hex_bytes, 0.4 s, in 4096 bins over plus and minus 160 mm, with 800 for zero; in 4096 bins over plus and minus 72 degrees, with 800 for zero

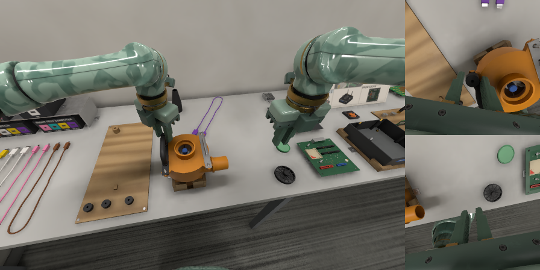R 210 310 262, 2 100 0, 99 -2 17, 14. L -118 345 310, 0 100 0, 84 0 -54, 30. Base. Head 0 48. Camera 1291, 0 74 67, 100 0 0

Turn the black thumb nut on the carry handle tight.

800800800800800800DF97FA8037F48037FF37CA8D800800800800800
